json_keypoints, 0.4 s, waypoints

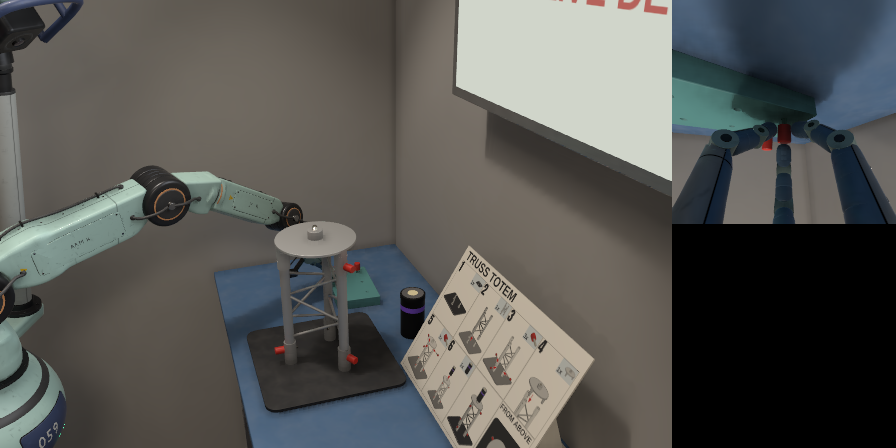R 519 635 53, 43 47 -77, -37 87 32, 21, tips 0 -18 147, 16 9 147, -17 9 146. Base. Camera 757 -902 858, -14 91 -40, 99 13 -4
{"arm": {"points": [467.7, 578.1, 145.2, 526.6, 616.7, 45.9, 511.4, 652.3, 59.2], "thumb": [0.0, -17.9, 146.5], "index": [16.0, 8.8, 146.7], "middle": [-16.7, 9.4, 146.2]}, "base": [0.0, 0.0, 0.000]}

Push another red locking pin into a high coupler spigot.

{"arm": {"points": [467.6, 578.2, 145.2, 522.7, 625.6, 49.2, 515.1, 643.5, 55.9], "thumb": [0.0, -11.8, 146.6], "index": [10.1, 5.8, 146.8], "middle": [-11.5, 7.0, 146.6]}}
